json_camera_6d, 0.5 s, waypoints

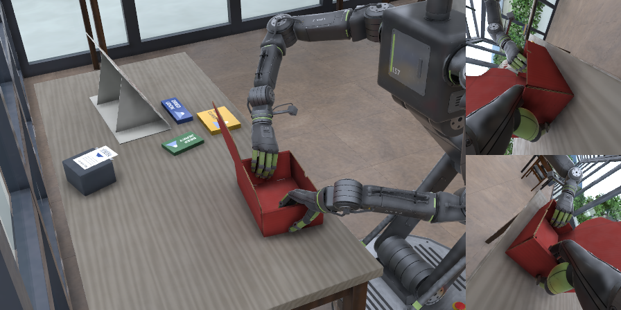R 92 48 1674, -18 91 38, 25 42 -87, 22, tips 16 35 124, 21 72 125, 4 72 125, -13 70 122, -28 68 110. L 156 182 1479, -48 76 44, 30 61 -73, 6, tips 10 -32 124, 20 -53 123, 3 -53 125, -12 -60 121, -28 -57 109. Base. Camera 975, -7 -84 -54
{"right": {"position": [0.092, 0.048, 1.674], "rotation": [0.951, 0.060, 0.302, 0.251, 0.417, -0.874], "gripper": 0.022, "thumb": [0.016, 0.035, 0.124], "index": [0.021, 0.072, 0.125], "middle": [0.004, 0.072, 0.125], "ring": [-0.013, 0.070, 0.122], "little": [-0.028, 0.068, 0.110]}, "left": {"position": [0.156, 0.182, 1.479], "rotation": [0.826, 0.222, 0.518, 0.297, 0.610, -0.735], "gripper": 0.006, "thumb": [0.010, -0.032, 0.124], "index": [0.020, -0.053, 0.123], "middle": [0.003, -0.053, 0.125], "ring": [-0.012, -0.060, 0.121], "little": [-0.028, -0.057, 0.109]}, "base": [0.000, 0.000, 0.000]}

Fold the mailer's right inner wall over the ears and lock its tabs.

{"right": {"position": [0.091, 0.043, 1.672], "rotation": [0.953, 0.063, 0.297, 0.243, 0.427, -0.871], "gripper": 0.000, "thumb": [0.020, 0.065, 0.110], "index": [0.021, 0.053, 0.119], "middle": [0.004, 0.059, 0.122], "ring": [-0.012, 0.064, 0.120], "little": [-0.028, 0.067, 0.109]}, "left": {"position": [0.160, 0.196, 1.493], "rotation": [0.825, 0.237, 0.513, 0.286, 0.608, -0.741], "gripper": 0.000, "thumb": [0.016, -0.047, 0.120], "index": [0.020, -0.053, 0.123], "middle": [0.004, -0.049, 0.123], "ring": [-0.012, -0.060, 0.120], "little": [-0.028, -0.056, 0.109]}, "base": [0.000, 0.000, 0.000]}
